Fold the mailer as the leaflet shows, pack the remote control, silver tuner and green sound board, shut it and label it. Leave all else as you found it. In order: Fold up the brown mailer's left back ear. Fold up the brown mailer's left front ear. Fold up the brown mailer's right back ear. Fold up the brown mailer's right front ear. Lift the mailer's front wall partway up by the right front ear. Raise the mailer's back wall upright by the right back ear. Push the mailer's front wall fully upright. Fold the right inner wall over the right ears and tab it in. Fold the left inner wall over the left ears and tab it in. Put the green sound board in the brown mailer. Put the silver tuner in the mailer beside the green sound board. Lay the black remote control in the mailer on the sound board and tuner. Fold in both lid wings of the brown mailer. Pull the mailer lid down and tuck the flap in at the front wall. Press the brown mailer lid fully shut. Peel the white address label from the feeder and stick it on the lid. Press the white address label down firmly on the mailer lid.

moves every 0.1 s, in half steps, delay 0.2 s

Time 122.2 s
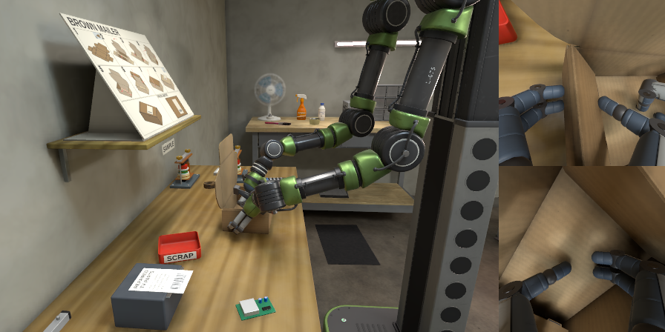C516 R504622518497600499581503559027t500477630i512521631m488522631e601545549 L488617487443573537533479592041t500529628i512471629m488471630e593545445

R510528499 L493524507487486506500m500503500
Rt500493505 L494524510486484507500t500498500
L494522510483482508500
L494516510483482508500t500500501
Rt500492505 L494510506486484507500
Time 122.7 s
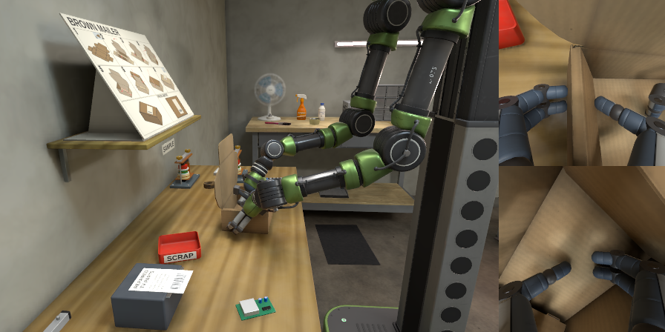C516 R504622518497600499581503558026t500478630i512521631m488522631e601545549 L487618486440575527527487595033t500525627i512475629m488475629e595546445

L496502500490486505500t500502502i500502501m500502501
L494496494492490502500t500498500i500501500m500501500
R511526502 L495492492493490500500t500493497i500505499m500505499
Rt500491505 L495490492493492500500t500486493i500509497m500509497
Ri500501500 L498492492494494498500t500486492i500510496m500510496
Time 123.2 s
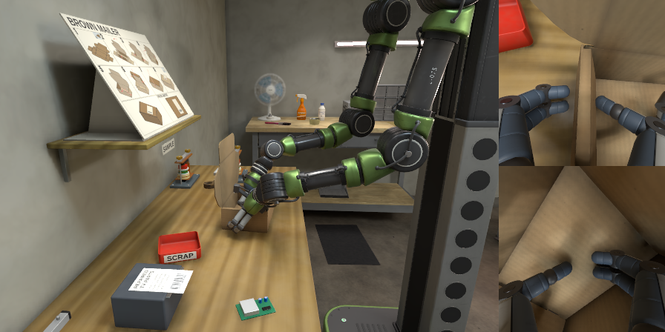C516 R504622518497600499581503559025t500478629i512521631m488521630e601545549 L486618486438577517521496598032t500526629i512477630m488476630e597546446

Rt500491506 L499494490495494497500t500488493i500508496m500508496
Rt500491506m500500501 L500496488495496497500t500494497i500504498m500504498
L499498490495496497500
Lt500496498i500502500m500502500
L499500494t500489496i500508499m500509499
